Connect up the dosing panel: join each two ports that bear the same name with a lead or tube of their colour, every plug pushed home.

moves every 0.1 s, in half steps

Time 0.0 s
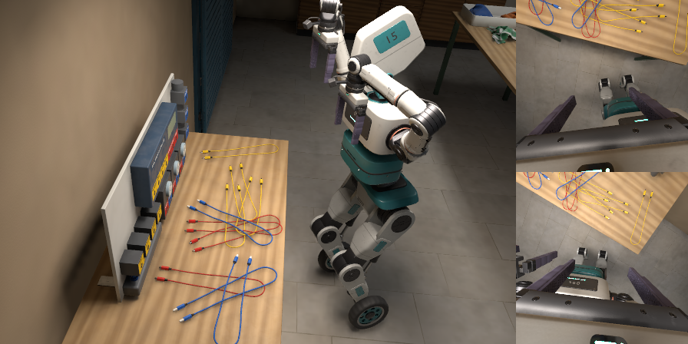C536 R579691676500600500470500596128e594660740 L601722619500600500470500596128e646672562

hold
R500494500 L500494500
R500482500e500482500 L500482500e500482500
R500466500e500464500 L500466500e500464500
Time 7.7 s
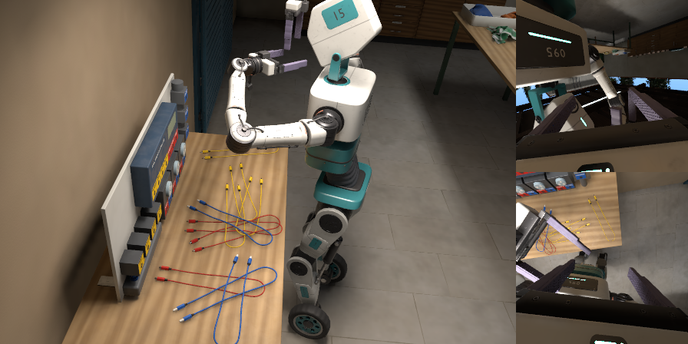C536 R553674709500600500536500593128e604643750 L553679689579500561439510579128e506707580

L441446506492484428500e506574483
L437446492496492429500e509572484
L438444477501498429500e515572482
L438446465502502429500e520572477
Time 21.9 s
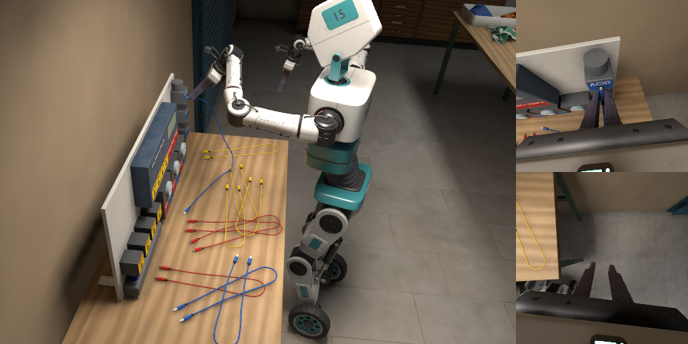C536 R553771799476597506526500597032e643713795 L452735700436577505508500600012e503709626

hold
L484500497
L474500496501498504500
L464502494502496507500
L461502491501496509500
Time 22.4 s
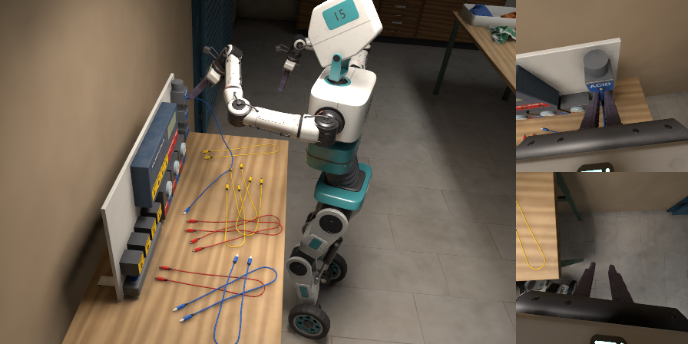C536 R553771799476597506526500597032e643713795 L451736700436577505508500600012e503710626

L455502489501494511500
L449502489502494513500
L451504488502494513500
L458504488502496513500
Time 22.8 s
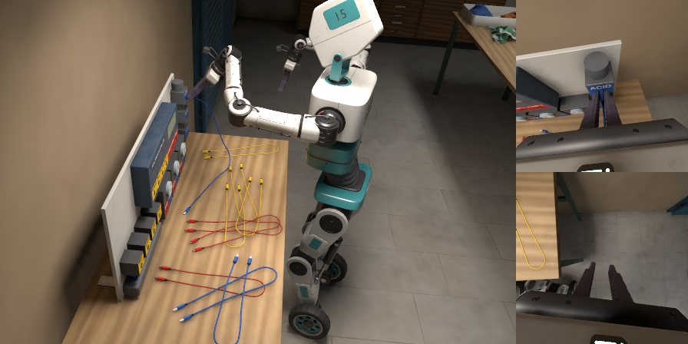C536 R554771799476597506526500597032e644713795 L449736700435576505507499600012e503710626

L467502491501496509500
L479502493499498502500
L491500497498500499500
L499500497499500497500
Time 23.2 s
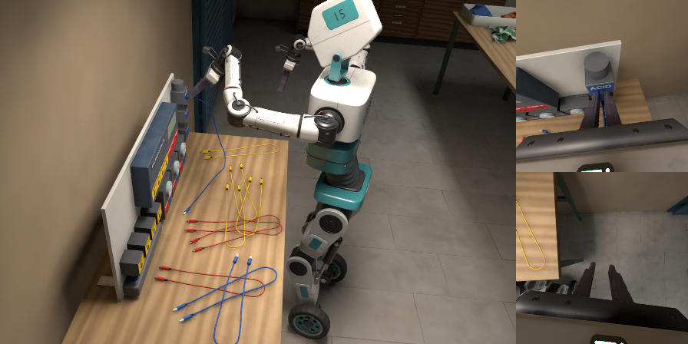C536 R553771799476597506526500597032e643713795 L449735700435576505508500600012e502710626

L501500498
hold
hold
L503500499500500500520
L504498501
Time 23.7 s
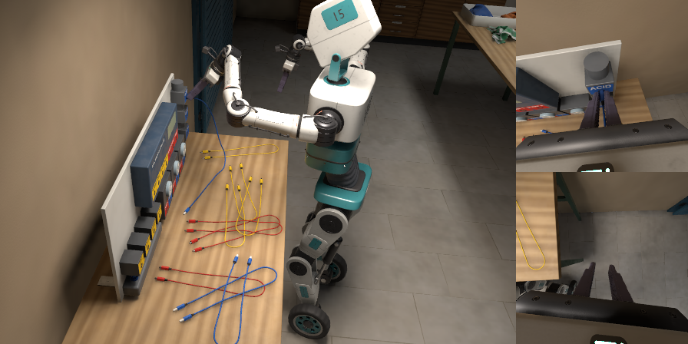C536 R552771799476597506526500597032e643713795 L449735700435576505508499600012e502710626

L506496502
L508494501
L517492499
L531486496
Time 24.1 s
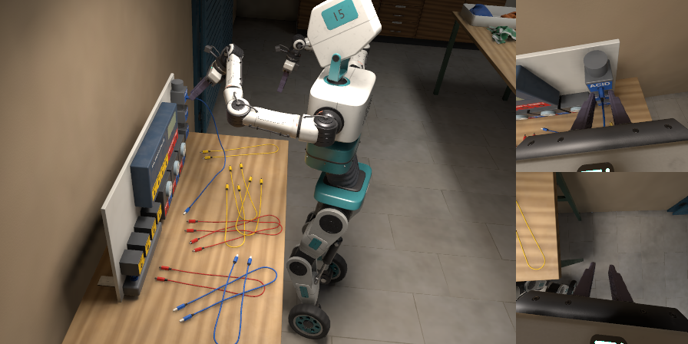C536 R552771799476597506526500597032e643713795 L452734700436576505508500600032e503709626

L551478492
L566476486499496502500e499472489
L569494470499488502500e499458478
L565518450500482500500e497462470
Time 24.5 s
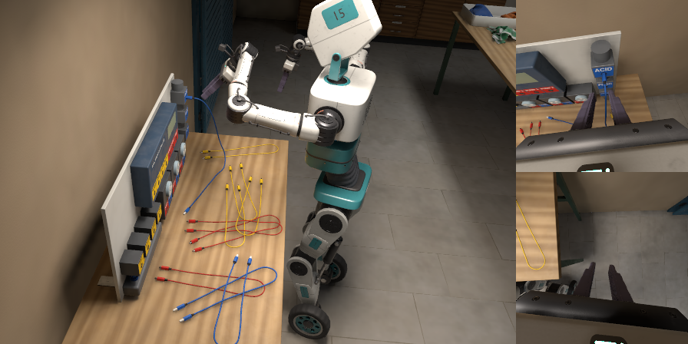C536 R553771799476597506526500597032e643712795 L467731695434575502502499600032e502704623

L558546428499472502500e498464461
L551566411499464502500e501460460
L540576404499462502500e503462461
L528580402499460502500e505462466
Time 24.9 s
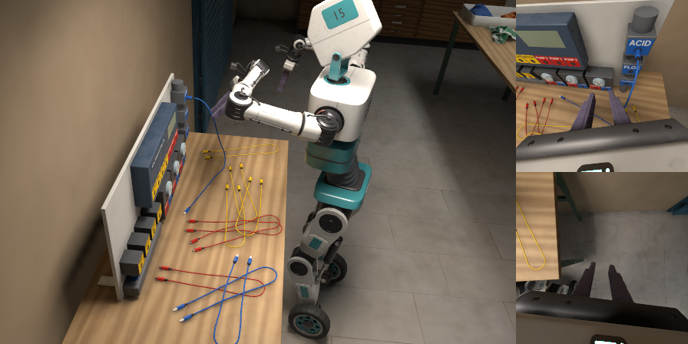C536 R553771799476597506526500597032e643712795 L477745676433573485477499597032e502696614

L514586401497458501500e507462473
L501586401497460501500e504480476
L493586401497460501500e496514475
L490588402497460501500e490538473
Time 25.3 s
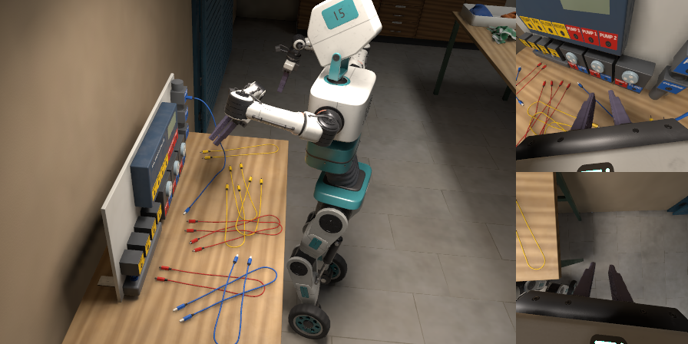C536 R553771799476597506526500597032e643712795 L477765654440571464448500586032e503693609

L485586405497460501500
L480584409497462503500
L466582413497462503500
L453580419497462503500
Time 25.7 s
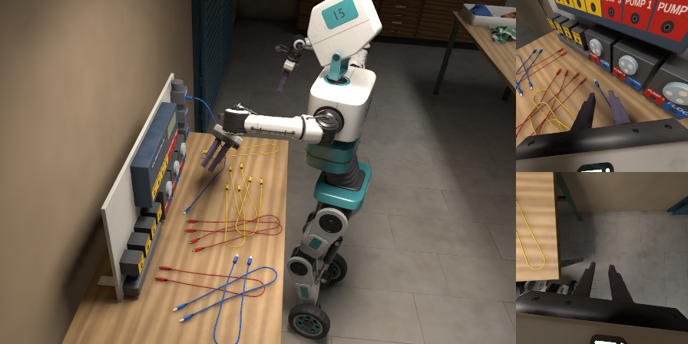C536 R553771799476597506526500597032e644712795 L471783634452569446425500566032e501705602

L447578424497462503500e498544487
L446574429497466501500e497540495
L451562437497474501500
L461550447499482502500
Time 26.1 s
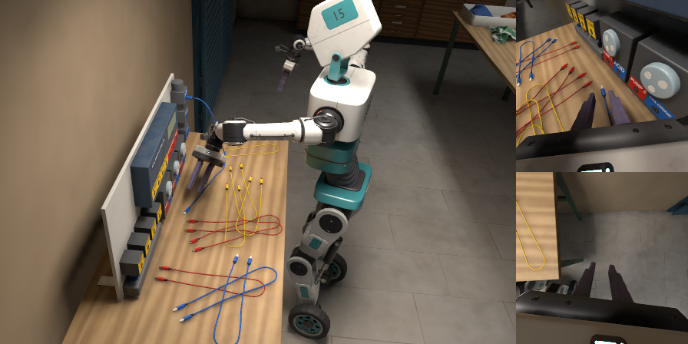C536 R553771799476597506526500597032e644712795 L460799618466567434411500546032e501715601

L473536461
L482526471502498501500
L489516482
L493510489
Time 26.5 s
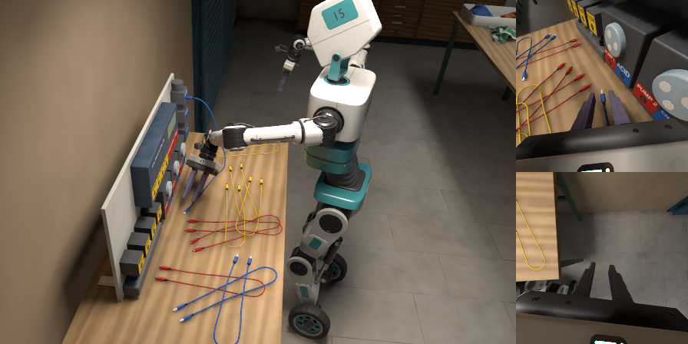C536 R553771799476597506526500597032e643712795 L456804612467567433410500544032e501719598

hold
hold
hold
L497510495
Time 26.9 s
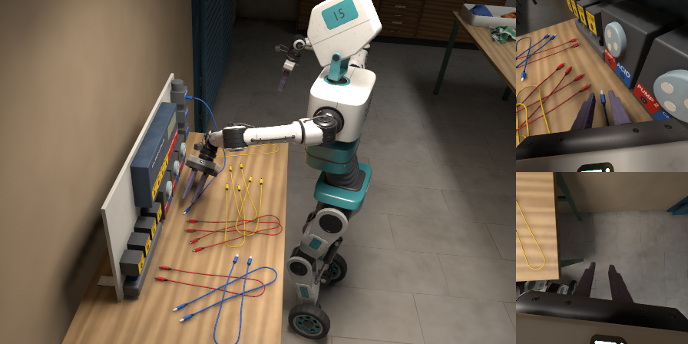C536 R553771799476597506526500597032e643712795 L456804612467567434410500544032e501719597

L496522492500498500500
L495532490500496500500
L496534492500496500500e500516513
L499528496
